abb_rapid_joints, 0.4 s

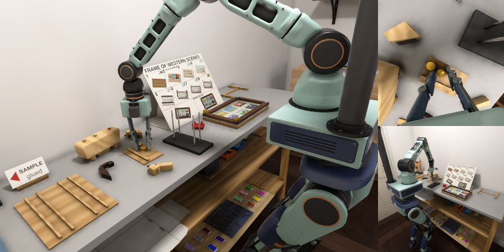R joints -23 54 6 83 -6 44 80, 546 256 32, 0 0 -100, -76 -65 0, 34. Torso joints 385. Base. Camera -167 747 477, 63 -66 -41, -74 -66 -6
MoveAbsJ [-22.5,54.3,5.6,82.6,-6.3,43.5,79.8], vmax, fine, tool0;
g_MoveTo 33.5;
Set_torso [385.0];
Set_base [0.0,0.0,0.0];

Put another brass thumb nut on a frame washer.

MoveAbsJ [-22.5,54.5,5.6,82.5,-6.3,43.5,79.8], vmax, fine, tool0;
g_MoveTo 0.0;
Set_base [0.0,0.1,0.0];
